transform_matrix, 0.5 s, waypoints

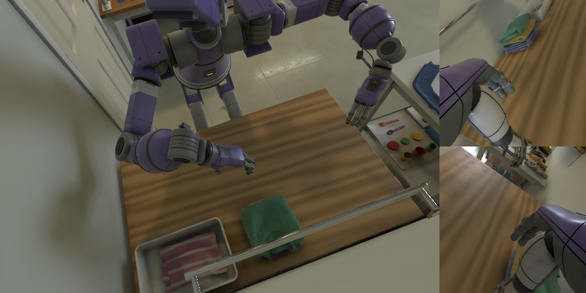R 503 -62 197, 3 -1 -100, 12 99 0, 71, tips 15 4 125, 21 90 125, 4 90 125, -13 91 122. L 427 425 122, 11 -13 -98, -64 75 -17, 74, tips 15 -3 125, 21 -91 125, 4 -91 126, -13 -92 122. Base. Camera 811 -122 872, -50 6 -86, 31 94 -11
right matrix: -0.992 0.124 0.029 0.503 0.124 0.992 -0.007 -0.062 -0.030 -0.003 -1.000 0.197; gripper: 0.071; thumb: 0.015 0.004 0.125; index: 0.021 0.090 0.125; middle: 0.004 0.090 0.125; ring: -0.013 0.091 0.122
left matrix: -0.761 -0.639 0.113 0.427 -0.649 0.750 -0.131 0.425 -0.001 -0.173 -0.985 0.122; gripper: 0.074; thumb: 0.015 -0.003 0.125; index: 0.021 -0.091 0.125; middle: 0.004 -0.091 0.126; ring: -0.013 -0.092 0.122
base: 0.000 0.000 0.000

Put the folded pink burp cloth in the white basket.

right matrix: -0.989 0.146 0.011 0.454 0.146 0.989 -0.001 0.002 -0.011 0.000 -1.000 0.195; gripper: 0.082; thumb: 0.015 -0.002 0.125; index: 0.021 0.096 0.125; middle: 0.004 0.095 0.125; ring: -0.013 0.097 0.122
left gripper: 0.084; thumb: 0.015 0.003 0.125; index: 0.021 -0.096 0.125; middle: 0.004 -0.096 0.126; ring: -0.013 -0.097 0.122
